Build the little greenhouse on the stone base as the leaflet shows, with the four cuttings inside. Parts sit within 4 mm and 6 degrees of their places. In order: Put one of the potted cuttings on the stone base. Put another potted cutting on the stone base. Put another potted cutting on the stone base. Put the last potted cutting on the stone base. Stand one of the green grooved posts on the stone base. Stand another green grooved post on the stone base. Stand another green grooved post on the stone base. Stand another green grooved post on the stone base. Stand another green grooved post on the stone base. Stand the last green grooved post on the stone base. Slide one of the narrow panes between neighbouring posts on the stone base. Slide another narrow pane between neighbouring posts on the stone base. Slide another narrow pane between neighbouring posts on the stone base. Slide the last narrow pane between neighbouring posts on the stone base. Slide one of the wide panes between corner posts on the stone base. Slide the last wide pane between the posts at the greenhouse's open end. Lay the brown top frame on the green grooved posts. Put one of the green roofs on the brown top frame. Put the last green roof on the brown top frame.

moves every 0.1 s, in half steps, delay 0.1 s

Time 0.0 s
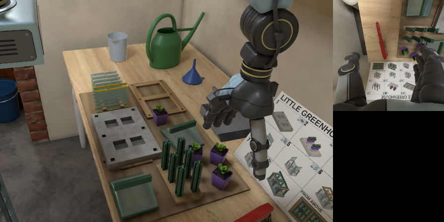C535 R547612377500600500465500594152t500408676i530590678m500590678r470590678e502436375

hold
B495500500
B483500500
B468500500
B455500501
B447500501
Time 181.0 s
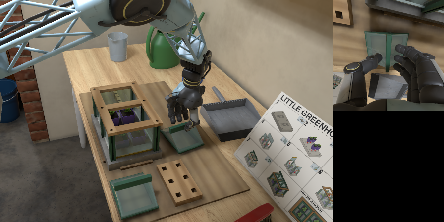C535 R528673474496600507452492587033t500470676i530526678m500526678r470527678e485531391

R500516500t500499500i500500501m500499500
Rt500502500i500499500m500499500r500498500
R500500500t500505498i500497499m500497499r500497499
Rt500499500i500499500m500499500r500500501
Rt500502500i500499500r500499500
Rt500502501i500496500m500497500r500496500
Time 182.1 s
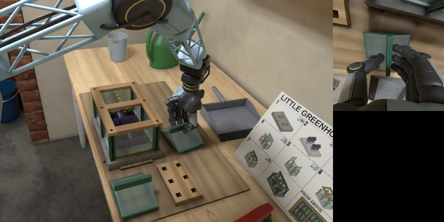C535 R528676474496600507452492587017t500477675i530517678m500518678r470518678e486533392

Rt500504500i500499500m500496500r500495500
Rt500504500i500501500m500495500r500500499
Rt500501500i500499500m500499500r500499500
Rt500509497i500494498m500496498r500494498
Rt500517492i500489496m500491496r500489496
Rt500522490i500487495m500488495r500486495
Rt500521490
Rt500521490m500488495
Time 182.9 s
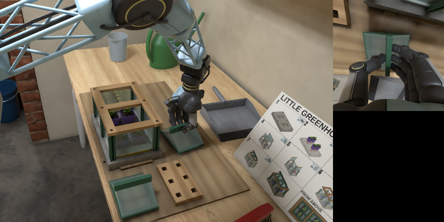C535 R528676474496600507452492587008t500482675i530514678m500514678r470514678e486534392

R500490500
R500476500
R500448500500494500500
R498422501500486500500e484466478
R498404501500478500500e481460470
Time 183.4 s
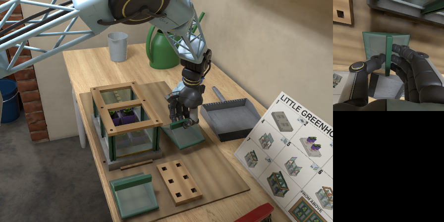C535 R528669474496600507449492586008t500482675i530514678m500514677r470513678e485530390

R496396499500470500500e481460469
R492392503500464500500
R486392503498462501500
R479394505498462501500
R473396507501464502500
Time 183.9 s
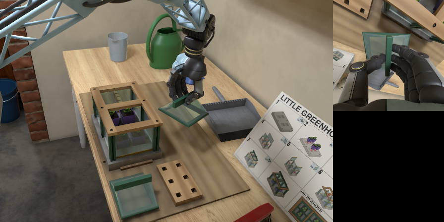C535 R525641475495600505426493567008t500482675i530514678m500514677r470513678e479519383

R461400509501464502500e474464479
R451404511499464503500
R438414515498462501500
R426424519498462501500
R415438519499464503500
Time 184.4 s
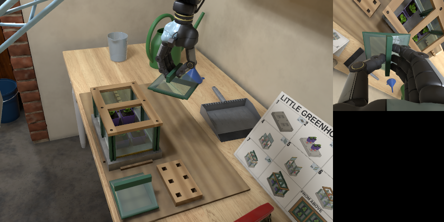C535 R513616478493600503408493538008t500482675i530514678m500514677r470513678e470508378

R408450521501464502500
R400468524501462502500e480476498
R397480525499462503500e485484505
R397496525499464503500e489490512
R397510525499464503500
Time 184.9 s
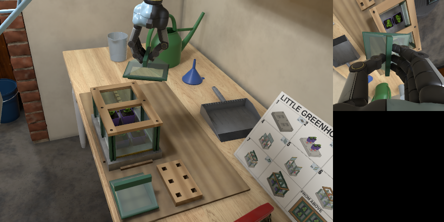C535 R487607483492600500400492505008t500482675i530514678m500514677r470513678e463499378

R402530523501464502500
R414554519501464502500
R435572514501464502500
R459580510501466502500
R480570505501474502500
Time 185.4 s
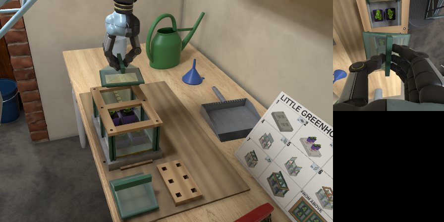C535 R465620488492600498404492473008t500482675i530514678m500514677r470513678e464501384

R494548500500486500500e525530512
R498524501500494500500e515518506
hold
hold
hold
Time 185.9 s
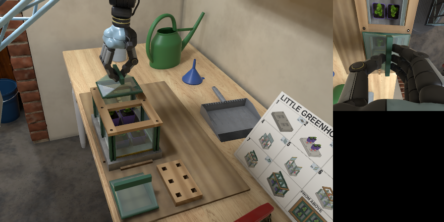C535 R464629489492600497407491463008t500482675i530514678m500514677r470513678e470508388

R499506498
R497516499500498500500
R498520501
R500520500
R500520500
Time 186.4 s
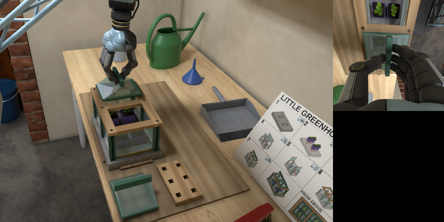C535 R463632489492600497408491462008t500482675i530514678m500514677r470513678e470509389

R500518500
R500516500
R500512500
R500506500
hold
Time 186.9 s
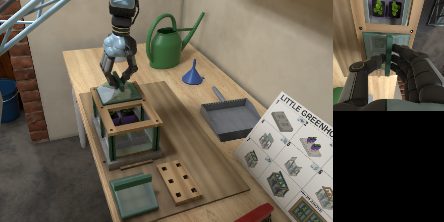C535 R463637489492600497408491462008t500482675i530514678m500514677r470513678e472511391

R499500498
hold
Rt500516493i500491497m500491497r500490496
Rt500506498i500497499m500497499r500497499
R500498500t500499500i500501500m500501500r500501500
hold
R500496500i500501500m500501500r500501500
R500484500t500499500
R501470496t500498500i500503500m500503500r500503500
R504458480500514500500t500493500i500508500m500508500r500508500
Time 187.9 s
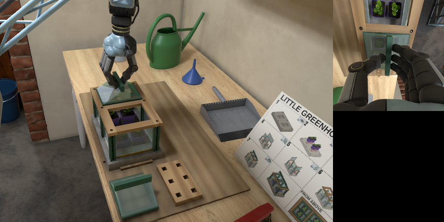C535 R463635489492600497408491462013t500480675i530516678m500516678r470516678e471510390

R509454459500528500500t500489500i500511500m500511500r500511500
R517468426502538499500t500487500i500512500m500512500r500513500e466454427
R521488402500544500500t500487500i500512500m500512500r500512500e464458415
R525506390501548502500i500509500m500509500r500509500
R526516392500550500500t500496500m500506500
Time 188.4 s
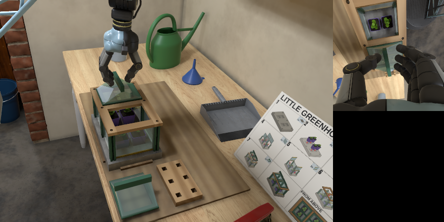C535 R467627475492600499401492487040t500467676i530530678m500530678r470530678e463499376

R524524392498550501500r500503500
R524530392498548501500
R523534395500548500500
R523536397500548500500
R523540397498548501500
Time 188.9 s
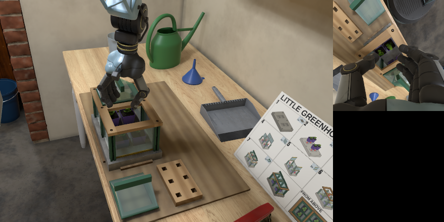C535 R474634446492600503406492532050t500462676i530535678m500535678r470535678e452491359

R524546399498548501500e481494464
R523548401499548498500e486496467
R520552404499548498500e491498475
R521556408500548500500e499504484
R520564412498548501500e507510491
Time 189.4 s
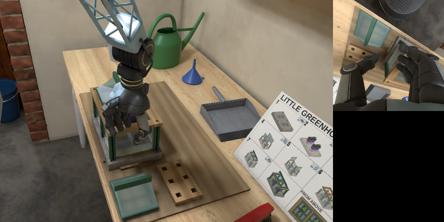C535 R480646420494600506429492570050t500462676i530535678m500536678r470536678e448489349

R517568422497546499500e520516502
R513570439497540499500e530520513
R507558466499528498500
R504542486499516498500
R499520498
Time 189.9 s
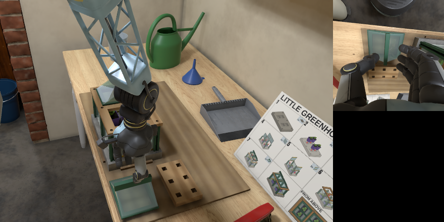C535 R484664402496600508460491591050t500462676i530535678m500536678r470536678e454494349

R498506501
hold
hold
R500508500t500501500i500498500m500498500r500498500
R502520499t500505500i500494500m500495500r500494500
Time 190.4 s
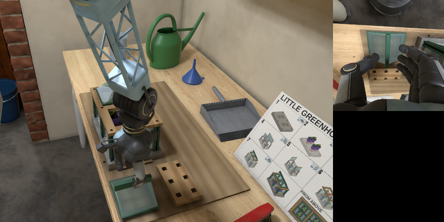C535 R484666402497600508463492592050t500462676i530535678m500536678r470536678e455495351

R502534499t500508500i500491500m500492500r500491500
R502540499500502500500t500510500i500495500m500494500r500494500
R500536500t500505500i500495500m500495500r500494500
R500524500t500505500i500496500m500495500r500496500
R500512500t500504499i500496499m500497499r500496499
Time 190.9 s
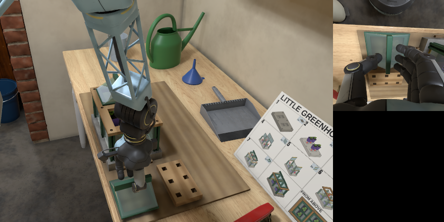C535 R484675401497600508463492593033t500471676i530527678m500528678r470527678e461500356

Rt500501500i500499500m500499500r500498500
Rt500502500i500499500m500499500r500498500
Rt500507498i500496499m500496499r500496499
Rt500502500i500498500m500498500r500499500
Rt500503500i500496500m500496500r500496500
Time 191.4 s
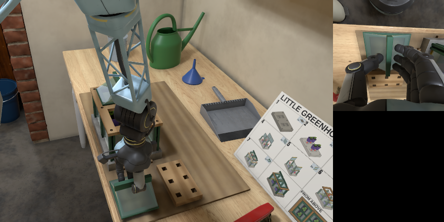C535 R484676401497600508463492593025t500475675i530523678m500524678r470523678e463501357

Rt500502502i500496501m500497501r500496501
Rt500503501i500496500m500496500r500495500
Rt500504500i500495500m500496500r500495500
Rt500505500i500495500m500495500r500494500
Rt500505500i500495500r500495500
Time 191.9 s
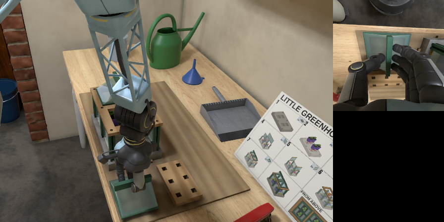C535 R484676401497600508463492593016t500479676i530518678m500519678r470517678e463501357

Rt500499500i500498500m500496500r500500499
Rt500499500i500500499m500495500r500501499
Rt500509497i500495498m500496499r500493498
Rt500519493i500490497m500493497r500488497
Rt500525488i500487495m500489495r500485495
hold
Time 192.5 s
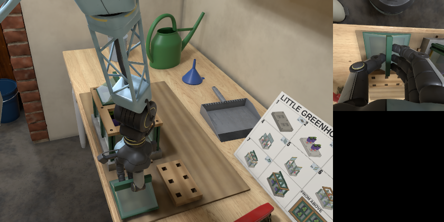C535 R484676401497600508463492593009t500482676i530514678m500515678r470514678e462501357

Ri500487495m500489495
R500496500
R500484500500502500500
R500470500500506500500
R498450501500516500500
R498432501500526500500
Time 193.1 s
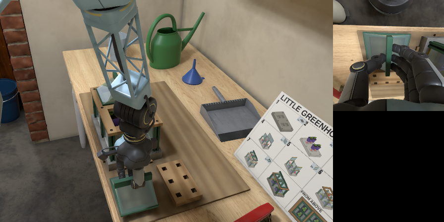C535 R485672401498600508466492594008t500483676i530514678m500514678r470514678e460498356

R499420503500532500500
R499414504501536502500
R499412509501538502500
R498412513501538502500
R498414518500538500500
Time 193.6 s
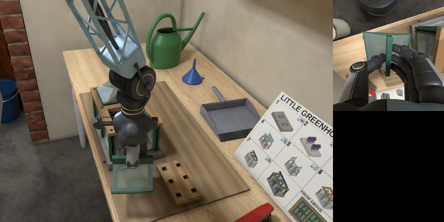C535 R484650403500600508497492600008t500483676i530514678m500514678r470514678e442484354

R497416522500538500500e424456514
R495418527501538502500e426460519
R495422535503538501500e430464531
R495428548502538499500t500523489r500485494e436468541
R493434560500538500500
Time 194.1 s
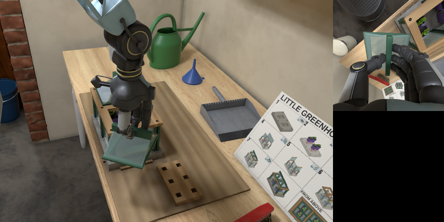C535 R483628410503600508532492594008t500483675i530514678m500515678r470514678e421472359

R489446567501538502500
R490458575501538502500
R490472582500538500500
R489482584502538499500
R489494584502536499500
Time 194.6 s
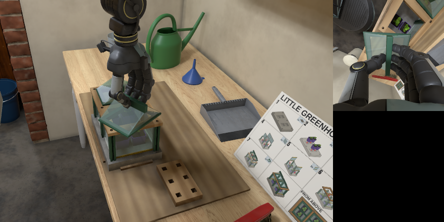C535 R480617429505600506563492577008t500483675i530514678m500515678r470514678e411468372

R491502584502536499500
R490512582500536500500e541514528
R490520580500536500500e552520522
R489534567502534499500e555524530
R492546556502534499500e549524542
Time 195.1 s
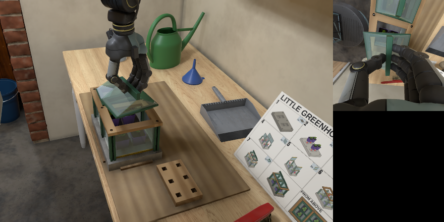C535 R477620451507600504585492552008t500483675i530515678m500515678r470514678e420471380

R493544536502526499500e536520538
R497534516501516497500e524514526
R498518501e510506511
Re501502504
R500500500500500500500
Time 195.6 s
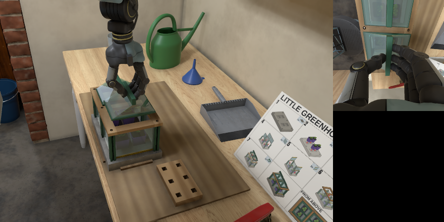C535 R476629457508600503592491537008t500483675i530515678m500515678r470514678e429475388

hold
hold
R500504500501500502500
R502512499501500504500t500522490r500484493
R504518499501500504500
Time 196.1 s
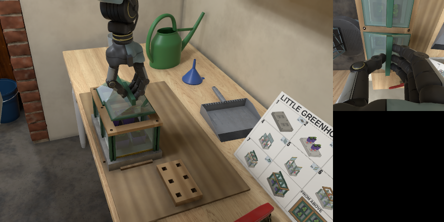C535 R476630458507600503592492537008t500483675i530515678m500515678r470514678e429475388

R502520499501500504500
R500518500
R500516500
R499514498
R497514499
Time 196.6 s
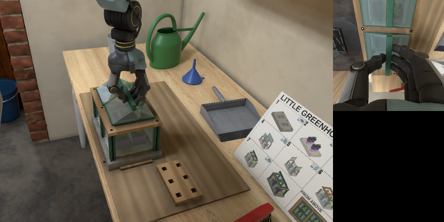C535 R477635457505600504593494537008t500483675i530515678m500514678r470514678e434478389

hold
R500502500
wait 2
Rt500514494i500492497m500493497r500491496
R500498500t500502499i500499499m500499499r500498499
Rt500499500i500501500m500501500r500501500
R500496500
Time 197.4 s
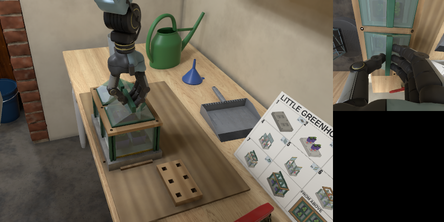C535 R477636457505600504593494537010t500482676i530516678m500515678r470515678e435479390

R499488498t500499500m500501500r500501500
R499474498i500501500
R500454500t500497500i500504500m500504500r500504500
R500436500t500492500i500509500m500507500r500508500
R500420500t500489500i500511500m500510501r500511500
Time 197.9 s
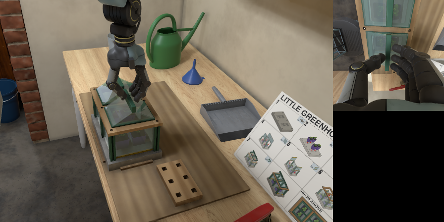C535 R476629457505600504593493537016t500479676i530519678m500518678r470518678e431476388

R500408500t500488500i500511500m500512501r500512500
R500408500t500488500i500511500m500512500r500512500
R500418500t500488500i500511500m500512500r500511500e447480482
R500440500t500488500i500511500m500512500r500511500e466488486
R502464499t500488500i500511500m500512500r500511500
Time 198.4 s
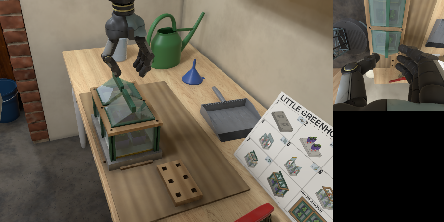C535 R476606457506600504593493537050t500462676i530536679m500536678r470535678e415469382

R500484500t500488500i500511500m500512500r500512500
Rt500488500i500512500m500511500r500512500
R500500500t500488500i500512500m500511500r500512500
Rt500488499i500512499m500511499r500511499
Rt500491499i500509499m500509499r500509499
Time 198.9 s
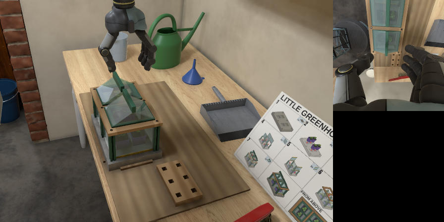C535 R476603457505600504593494537085t500445676i530553679m500553679r470553679e412468381

Rt500494500r500506500
Rm500503500r500503500
hold
hold
hold
